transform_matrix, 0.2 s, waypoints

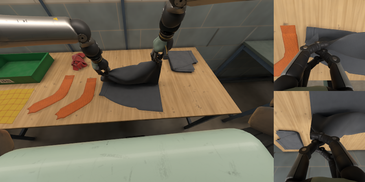R 561 -169 276, 25 -3 -97, 0 100 -3, 0, tips 0 8 140, 23 -13 139, 0 20 152, -23 -14 139. L 590 169 158, 26 -1 -97, -9 -100 -2, 0, tips 0 -6 142, 23 14 139, 0 -19 152, -23 14 138. Base. Head -5 57. Camera 126 -6 621, 54 -5 -84, -9 -100 0
right matrix: -0.967 0.004 0.254 0.561 -0.003 1.000 -0.027 -0.169 -0.254 -0.027 -0.967 0.276; gripper: 0.000; thumb: 0.000 0.008 0.140; index: 0.023 -0.013 0.139; middle: 0.000 0.020 0.152; ring: -0.023 -0.014 0.139
left matrix: 0.961 -0.093 0.259 0.590 -0.094 -0.996 -0.009 0.169 0.258 -0.016 -0.966 0.158; gripper: 0.000; thumb: 0.000 -0.006 0.142; index: 0.023 0.014 0.139; middle: 0.000 -0.019 0.152; ring: -0.023 0.014 0.138
base: 0.000 0.000 0.000
head: -0.087 0.994

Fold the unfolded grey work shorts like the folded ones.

right matrix: -0.967 0.004 0.255 0.577 -0.003 1.000 -0.027 -0.169 -0.255 -0.027 -0.967 0.276; thumb: 0.000 0.025 0.126; index: 0.023 -0.012 0.139; middle: 0.000 -0.016 0.137
left matrix: 0.961 -0.092 0.260 0.607 -0.093 -0.996 -0.008 0.169 0.259 -0.016 -0.966 0.158; thumb: 0.000 -0.025 0.126; middle: 0.000 0.018 0.136; ring: -0.023 0.015 0.138
base: -0.014 0.000 0.000
head: -0.085 0.994
